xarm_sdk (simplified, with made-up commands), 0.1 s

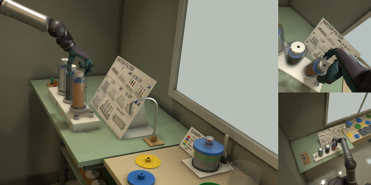R 591 -109 236, -2 -1 -100, 100 5 -2, 67, tips 15 6 124, 23 87 125, 6 88 125, -10 41 65, -22 40 58. Base. Camera 90 -1597 744, 46 82 -35, 89 -46 8
arm.set_servo_cartesian([590.9, -109.3, 236.4, -179.0, 0.3, 93.0])
arm.set_gripper_position(591)
arm.move_thumb(14.9, 5.7, 124.1)
arm.move_index(23.4, 87.5, 125.3)
arm.move_middle(6.3, 87.5, 125.2)
arm.move_ring(-9.9, 41.2, 64.8)
arm.move_little(-21.8, 40.0, 58.5)
base.move(0.0, 0.0, 0.0)

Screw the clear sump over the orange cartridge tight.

arm.set_servo_cartesian([592.3, -108.8, 237.7, -179.5, 0.0, 126.5])
arm.set_gripper_position(588)
arm.move_thumb(15.0, 5.8, 124.1)
arm.move_index(23.4, 87.2, 125.3)
arm.move_middle(6.4, 87.9, 125.3)
arm.move_ring(-9.9, 40.4, 65.2)
arm.move_little(-20.8, 39.0, 59.4)
base.move(-0.1, 0.1, 0.0)
